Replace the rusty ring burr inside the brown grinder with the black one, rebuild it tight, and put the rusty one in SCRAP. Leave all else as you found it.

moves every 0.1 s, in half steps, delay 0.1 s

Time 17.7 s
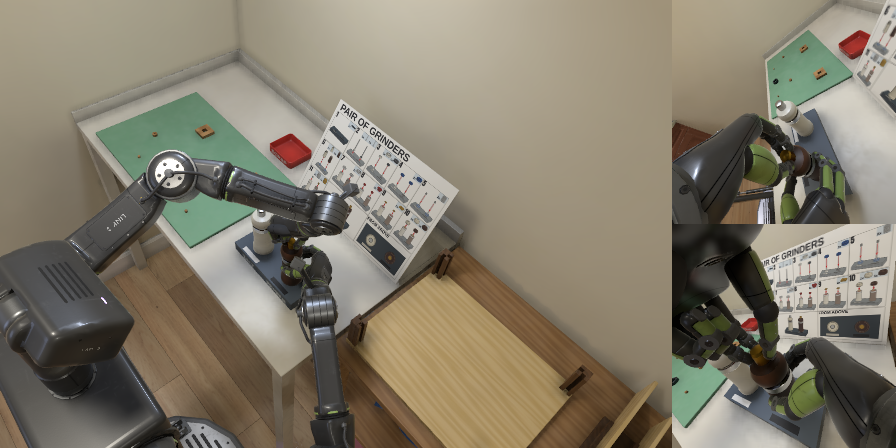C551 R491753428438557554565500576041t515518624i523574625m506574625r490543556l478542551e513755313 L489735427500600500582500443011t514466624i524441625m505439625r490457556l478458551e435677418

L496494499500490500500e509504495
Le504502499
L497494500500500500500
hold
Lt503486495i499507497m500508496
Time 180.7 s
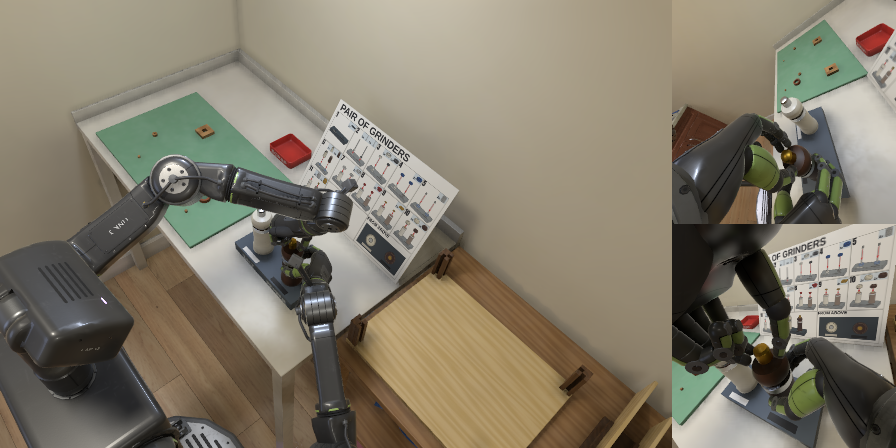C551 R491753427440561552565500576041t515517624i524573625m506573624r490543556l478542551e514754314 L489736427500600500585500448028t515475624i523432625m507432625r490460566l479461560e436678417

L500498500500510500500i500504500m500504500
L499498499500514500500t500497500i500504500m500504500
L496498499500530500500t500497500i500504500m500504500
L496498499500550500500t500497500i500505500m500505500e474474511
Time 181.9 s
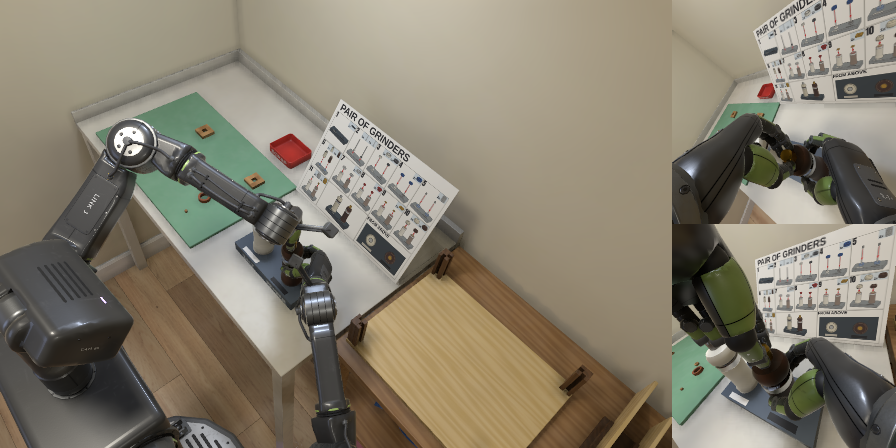C551 R491753427440561552565500576041t515517624i524573625m506573624r490543556l478542551e514754313 L488736427499600500475500403011t516467623i524439625m506442624r490460562l479460556e411669433

L497498500499588501500r500500497l500500498
L497498500499588501500
L499500501499586501500r500499498l500499498e438536540
L499500501497586500500
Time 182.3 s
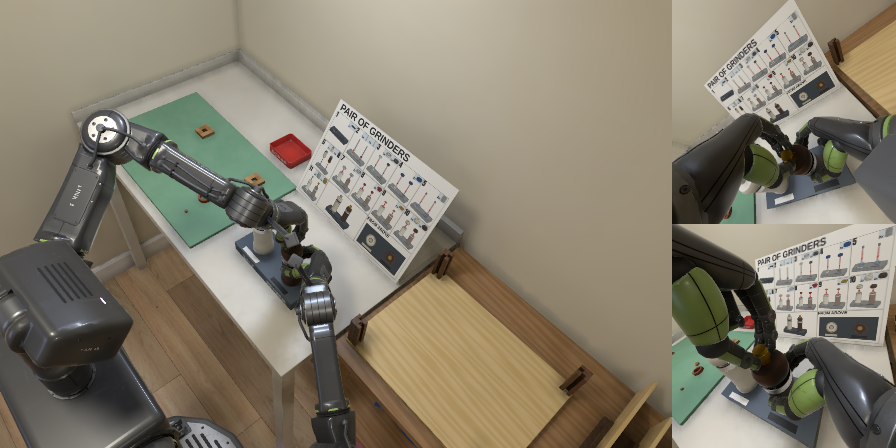C551 R491753427440561552565500576041t515517624i524573625m506573624r490543556l478542551e514754314 L488735428499600501422500438011t516467624i523439625m506442624r490460559l479460553e397675442

L499500501497586500500
L499500501499584499500r499499499l500499499
L501500501500582500500
L501500501499582501500e510564519
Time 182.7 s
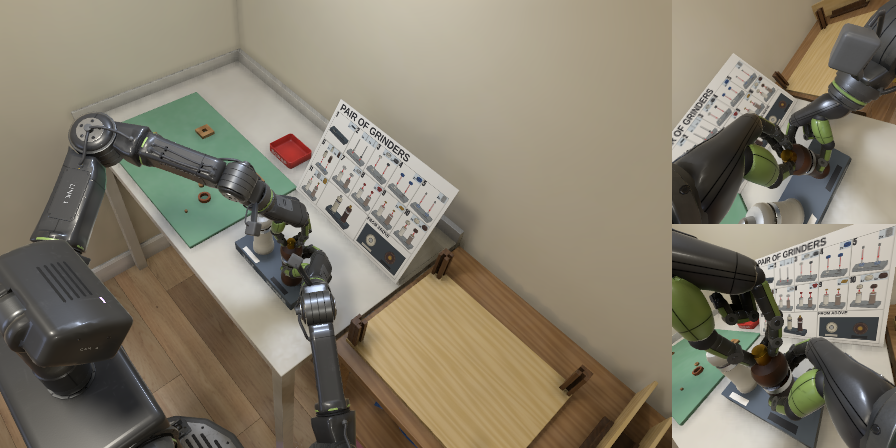C551 R491753428440561552565500576041t515517624i524573625m506573624r490543556l478542551e514754314 L488735428500600501400500496011t516467624i523439625m506442624r490459557l478459552e390685447

L501500499497584503500r500499499l500500499
L500500500497586503500
L501500499499588501500
L501500499499588501500e570528489
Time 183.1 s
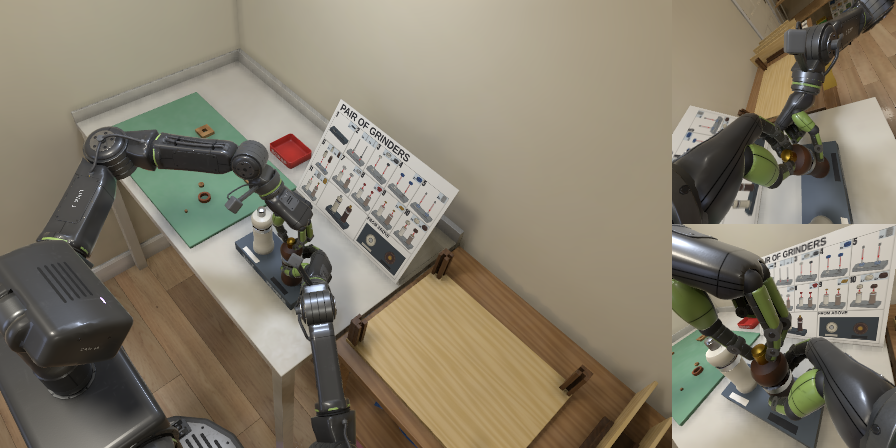C551 R491753428440561552565500576041t515517624i524573625m506573624r490543556l478542551e514754314 L488735429501600501417500555011t516467624i523439625m506442624r490458556l478458551e397697449

L501500496499580504500
L501500496499568504500
L499500496500550503500
L497500497499530501500
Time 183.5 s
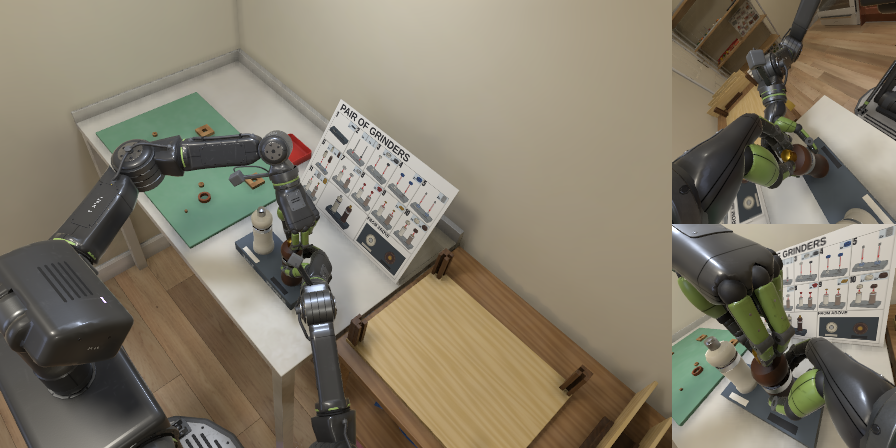C551 R491753428440561552565500576041t515518624i524574625m506573624r490543556l478542551e514754314 L489735429501600500458500591011t516467624i523439625m506442624r490458556l478458551e410700445

L497500497499514501500
L499500499
hold
hold
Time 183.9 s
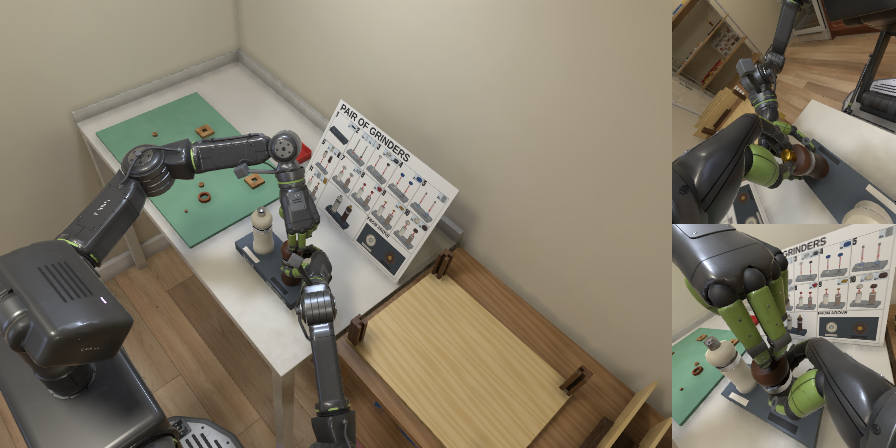C551 R491753428440561552565500576041t515518624i524573625m506573624r490543556l478542551e514754314 L489735429501600500467501594011t516467624i523439625m506442624r490458556l478458551e412700444

L499498499501496501500t501485495i499510497m500506498
L500498500501488501500t500497500i500502500m500501500
L500498500500470500500t500502500i500498500m500498500e476490509
L497500500500450500500t500504500i499496500m500497500
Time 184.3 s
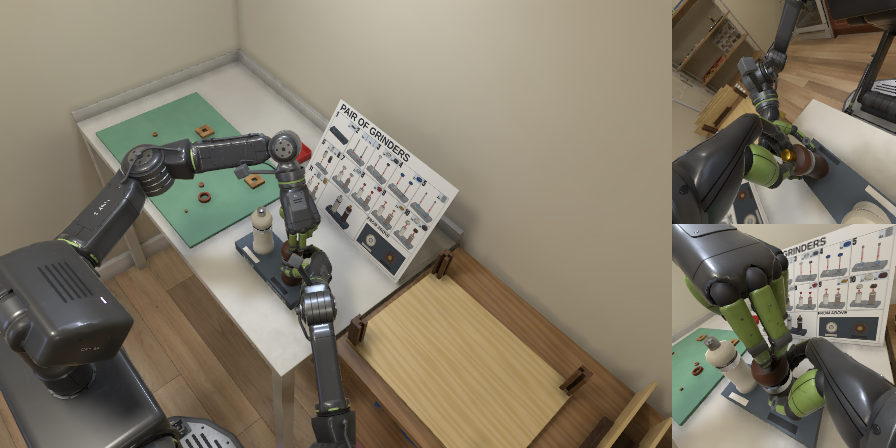C551 R491753428440561552565500576041t515517624i524573625m506573624r490543556l478542551e514754314 L489735429500600500461500592013t515468624i524438626m507441625r490458556l478458551e409699445

L494500500500422500500t500507500i499494500m500493500r500501501l500501501
L494498500500402500500i500494499m500492500r500503503
L496498499500402497500i500495499r500501506l501502505e432454507
L496498496500410497500r500501505l501501504
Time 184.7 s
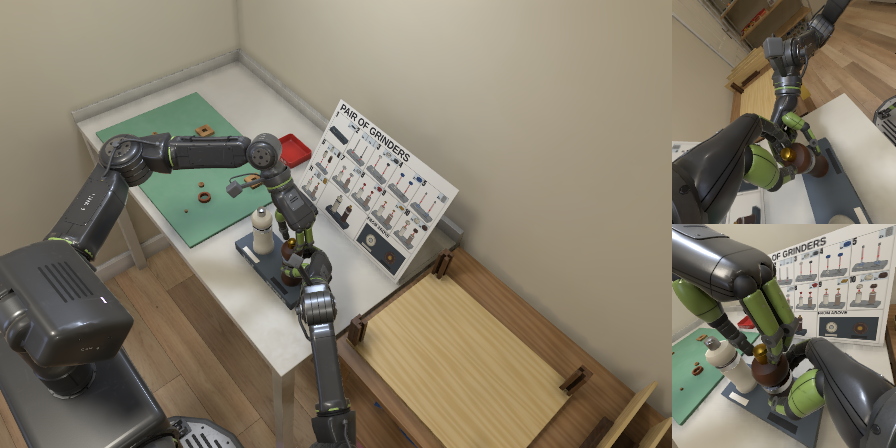C551 R491753428440561552565500576041t515517624i524573625m506573624r490543556l478542551e514754314 L489736429499600500416499554027t515474624i523432625m507433625r490460558l478459552e394693449

L497496494499416499500i500500501
L499496496500416500500r500500502l500500502
L499496496500418500500i500502500r500500502e505442479
L497496494501416499500r500500502l500500502
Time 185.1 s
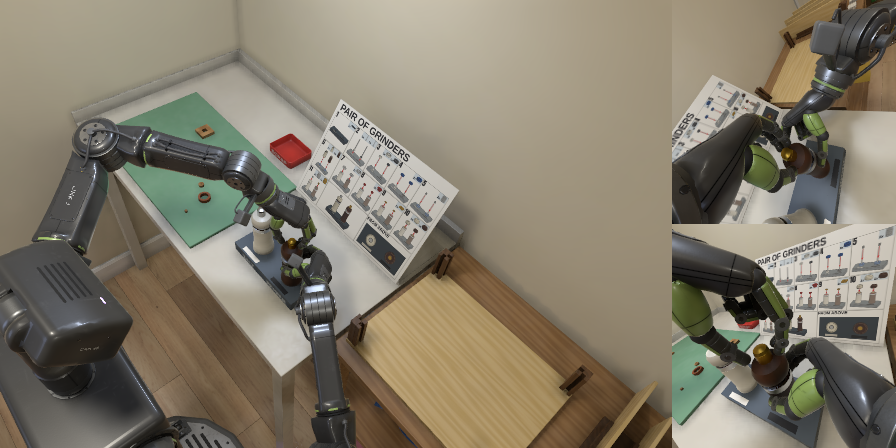C551 R491753428440561552565500576041t515517624i524573625m506573624r490543556l478542551e514754314 L488736429499600500400499494029t515475624i523431626m507431625r490460563l478460556e391682446

L499496496501410499500r500500502e536438465
Rt503532491 L500498494500404500500r500500502l501500502
L500496494500396500500e573448449
L500496494501390499500
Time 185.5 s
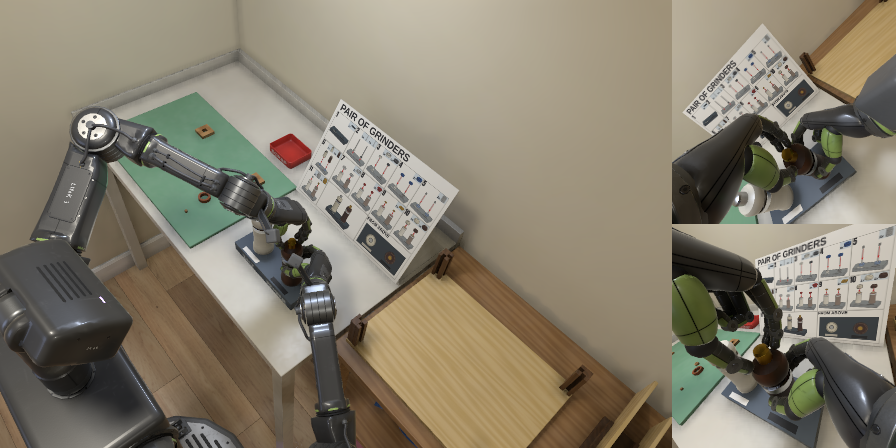C551 R491753427440561552565500576041t515517624i524573625m506573624r490543556l478542551e514754314 L488736428500600500425499433029t515475624i523432625m507431625r490460566l479461559e401670438

L501496496501388499500e593472438
L501498496500388500500
L500498494500388500500e592502440
L500498494500388500500
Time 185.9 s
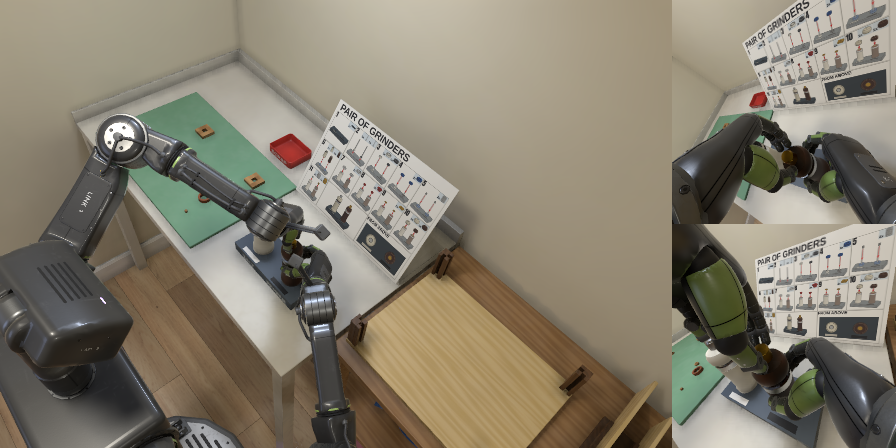C551 R491753427440561552565500576041t515517624i524573625m506573624r490543556l478542551e514754314 L488735428501600500487500401029t515475624i523432625m507431625r490460566l479461559e415667428

L502498493500388500500
L500498494497396500500e570536460
L501500496497416500500
L500498497500438500500
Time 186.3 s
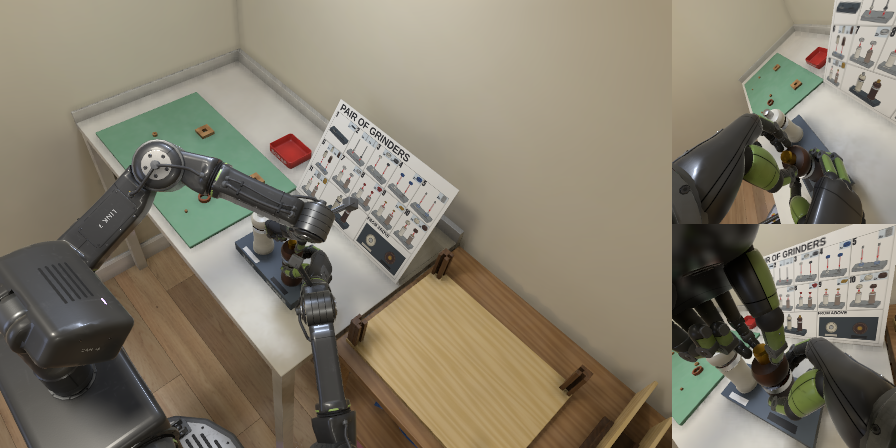C551 R491753427440561552565500576041t515517624i524573625m506573624r490543556l478542551e514754314 L489735427500600500569500427029t515475624i523432625m507431625r490460566l479461559e433673417

L497500497500462500500
L496498499500480500500
L499498499500492500500
hold
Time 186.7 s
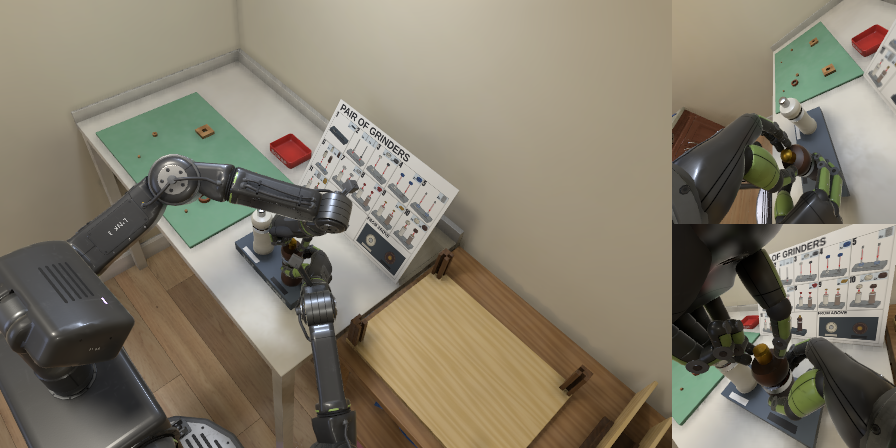C551 R491753427440561552565500576041t515517624i524573625m506573624r490543556l478542551e514754314 L489736427500600500584500446029t515475624i523432625m507431625r490460566l479461559e436676416

hold
hold
L497498500t500496500i500504500m500504500
L496498501500504500500
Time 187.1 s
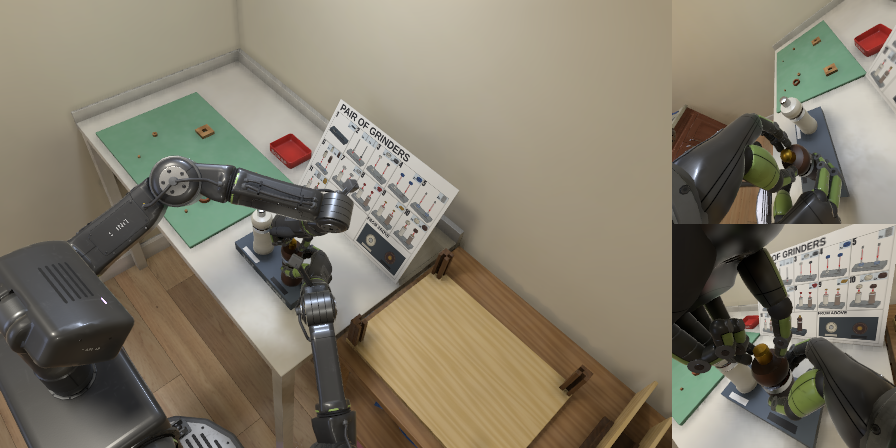C551 R491753427440561552565500576041t515517624i524573625m506573624r490543556l478542551e514754314 L489736427500600500585500447027t515474624i523433625m507432625r490460566l479461559e437676416

L497498500500508500500t500496500i500504500m500504500
L497498500500516500500t500497500i500504500m500504500
L496498499500532500500t500497500i500504500m500504500
L496498499500550500500t499497500i500504500m500504500e474474511
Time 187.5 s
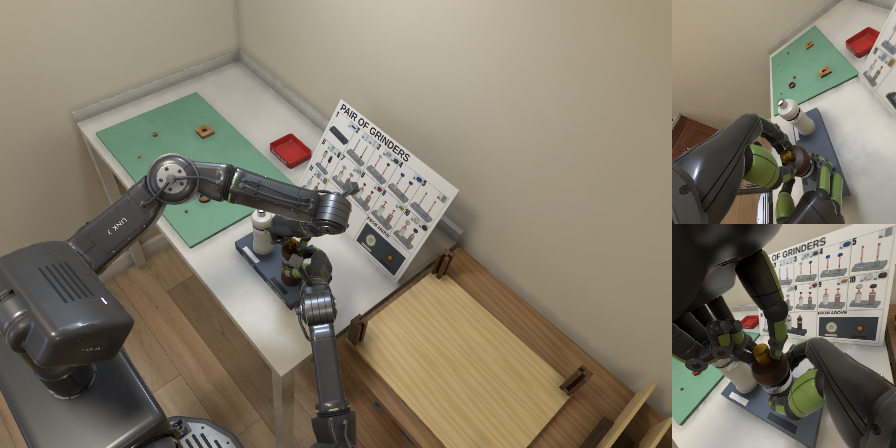C551 R491753427440561552565500576041t515517624i524573625m506573624r490543556l478542551e514754314 L489736427500600500577500436017t516470624i523438625m507438625r490460566l479461559e435674417

L496498499500568500500t499496500i500505500m500504500
L496498501500580500500t500492498i500504499m500503499r500500499
L496498501500584500500t501481493i499508496m499507496r500500497l500500498
L496498501499586501500t503472488i498512495m499511494e441478534
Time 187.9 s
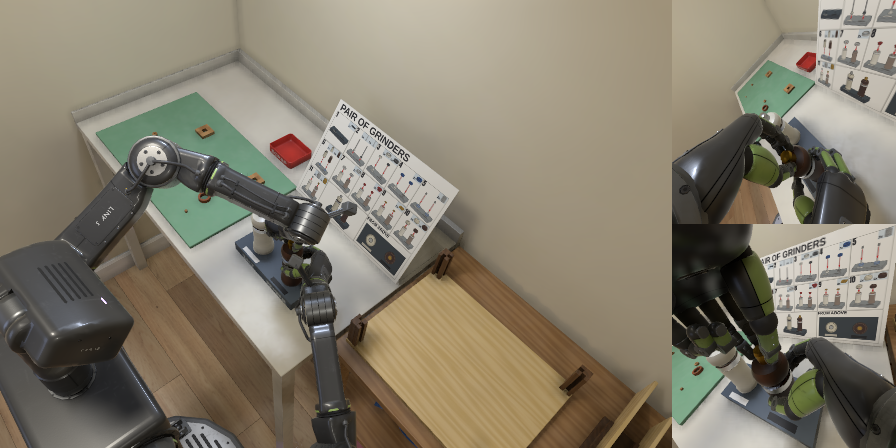C551 R491753427440561552565500576041t515517624i524573625m506573624r490543556l478542551e514754314 L489736427500600500532500405013t516468624i524440625m506440625r490460565l479460559e425669422

L496498501499588501500t502474489r500500497l501500497
L496496501500588500500i497513495m500512495r500500497
L496498501500586500500i497514495r500500497l501500498
L496498501500586500500r500500497l500500498e430512545
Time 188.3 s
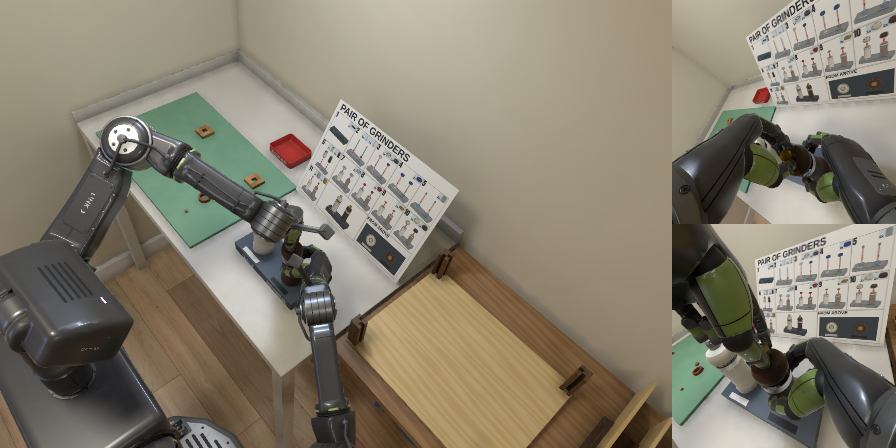C551 R491753428440561552565500576041t516517624i524573625m506573624r490543556l478542551e514754314 L488736428499600500467500405011t517466624i524440625m507440625r490460561l479460555e411667431

L497498500500586500500
L499498501500588500500r500499497l500500498
L499498501499588501500e436540543
L497500503497586500500
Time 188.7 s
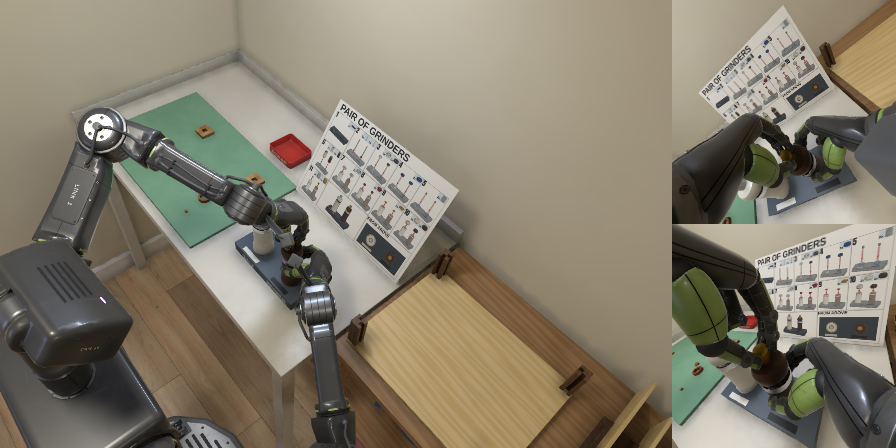C551 R491753428440561552565500576041t516517624i524573625m506573624r490543556l478542551e514754314 L488735428499600501417500445011t517466624i524440625m507440625r490460558l479460553e397673440

L500500503497584500500t500475490r499499499l500499499
L500500503499584501500
L501500501499584501500
L501500501497582500500r500499499l500499499e505568523
